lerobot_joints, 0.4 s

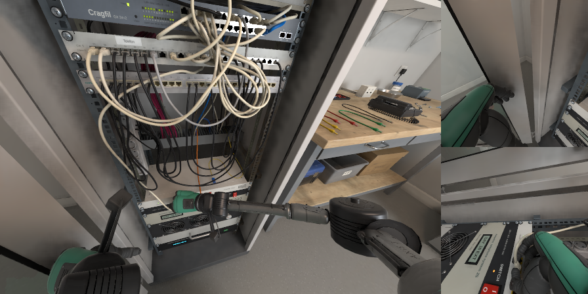R joints 66 40 -85 94 25 -13 -18, 588 -16 611, 69 9 -72, 0 99 13, 0, tips 11 35 109, 19 54 109, 7 45 63, -10 43 56, -22 42 51. L joints 7 1 -38 143 126 115 -89, 395 145 767, 41 -12 -90, -22 -98 3, 96, tips 15 12 123, 21 -106 124, 4 -106 125, -13 -107 122, -28 -104 102. Torso joints 124. Camera 222 -28 1169, 75 -28 -60, -28 -96 9
{"right_j1.pos": 66.1, "right_j2.pos": 39.6, "right_j3.pos": -84.9, "right_j4.pos": 93.6, "right_j5.pos": 24.7, "right_j6.pos": -13.4, "right_j7.pos": -17.5, "right_grip.pos": 0, "right_thumb_x.pos": 11.3, "right_thumb_y.pos": 35.2, "right_thumb_z.pos": 109.5, "right_index_x.pos": 18.7, "right_index_y.pos": 54.2, "right_index_z.pos": 108.6, "right_middle_x.pos": 6.6, "right_middle_y.pos": 44.9, "right_middle_z.pos": 62.6, "right_ring_x.pos": -10.1, "right_ring_y.pos": 43.2, "right_ring_z.pos": 55.6, "right_little_x.pos": -21.9, "right_little_y.pos": 41.9, "right_little_z.pos": 50.8, "left_j1.pos": 6.8, "left_j2.pos": 1.5, "left_j3.pos": -38.0, "left_j4.pos": 143.3, "left_j5.pos": 125.6, "left_j6.pos": 115.2, "left_j7.pos": -89.5, "left_grip.pos": 100, "left_thumb_x.pos": 15.1, "left_thumb_y.pos": 12.0, "left_thumb_z.pos": 123.1, "left_index_x.pos": 21.1, "left_index_y.pos": -105.6, "left_index_z.pos": 124.2, "left_middle_x.pos": 3.9, "left_middle_y.pos": -106.2, "left_middle_z.pos": 125.3, "left_ring_x.pos": -12.6, "left_ring_y.pos": -106.9, "left_ring_z.pos": 121.5, "left_little_x.pos": -28.1, "left_little_y.pos": -104.4, "left_little_z.pos": 102.2, "t1.pos": 124.4}

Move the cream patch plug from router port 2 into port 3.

{"right_j1.pos": 63.6, "right_j2.pos": 40.2, "right_j3.pos": -83.2, "right_j4.pos": 96.2, "right_j5.pos": 22.4, "right_j6.pos": -14.7, "right_j7.pos": -17.2, "right_grip.pos": 0, "right_thumb_x.pos": 22.5, "right_thumb_y.pos": 68.5, "right_thumb_z.pos": 85.3, "right_index_x.pos": 24.9, "right_index_y.pos": 27.5, "right_index_z.pos": 89.4, "right_middle_x.pos": 6.6, "right_middle_y.pos": 45.0, "right_middle_z.pos": 62.6, "right_ring_x.pos": -10.2, "right_ring_y.pos": 43.5, "right_ring_z.pos": 55.4, "right_little_x.pos": -21.5, "right_little_y.pos": 41.9, "right_little_z.pos": 50.9, "left_j1.pos": 6.5, "left_j2.pos": 1.7, "left_j3.pos": -37.9, "left_j4.pos": 143.6, "left_j5.pos": 125.7, "left_j6.pos": 115.1, "left_j7.pos": -89.4, "left_grip.pos": 100, "left_thumb_x.pos": 15.0, "left_thumb_y.pos": 11.9, "left_thumb_z.pos": 123.1, "left_index_x.pos": 21.1, "left_index_y.pos": -105.6, "left_index_z.pos": 124.2, "left_middle_x.pos": 3.9, "left_middle_y.pos": -106.2, "left_middle_z.pos": 125.3, "left_ring_x.pos": -12.6, "left_ring_y.pos": -106.9, "left_ring_z.pos": 121.5, "left_little_x.pos": -28.1, "left_little_y.pos": -104.4, "left_little_z.pos": 102.2, "t1.pos": 124.6}
